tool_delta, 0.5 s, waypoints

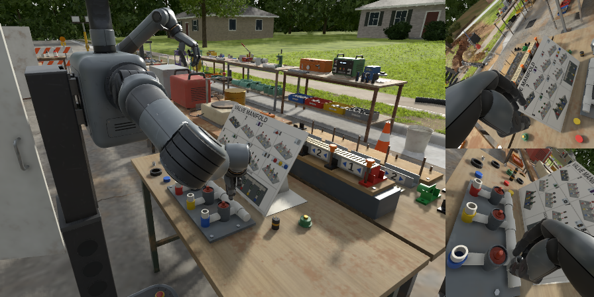R 27 534 847, 1 100 -1, -1 1 100, 11, tips 17 32 124, 25 60 124, 6 58 125, -13 41 60. L -154 133 1323, -1 100 0, -99 -1 15, 19, tips 17 -29 124, 25 -65 124, 6 -65 125, -13 -40 67. Base. Camera 665, 0 39 92, 100 0 0

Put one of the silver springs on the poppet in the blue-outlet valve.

R528514510500501491489t500505499i500500500m500496499r500500501 L500500500500500500501t500500500i500499500m500500500r500500499 B500500500
